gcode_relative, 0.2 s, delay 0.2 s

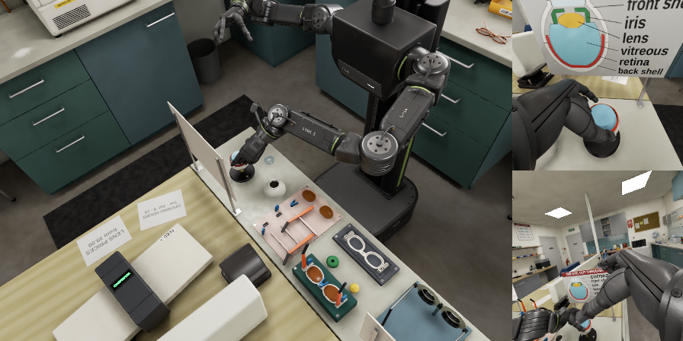R 439 -225 358, 34 84 -42, 90 -17 39, 81, tips 13 -10 103, 18 89 104, 3 90 105, -11 90 102, -24 88 86. L 604 -51 91, 26 -56 -79, -91 -42 0, 40, tips 13 -3 105, 13 -75 105, 5 -37 62, -9 -34 52, -19 -33 48. Base. Camera 924 672 1021, -28 -54 -79, -79 59 -13

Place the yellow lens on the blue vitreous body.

T2 G91 G1 X-0.2 Y2.3 Z10.2 A0.0 B0.0 C0.0 S39.7
T2 M100 (little) 1.1 0.1 1.3
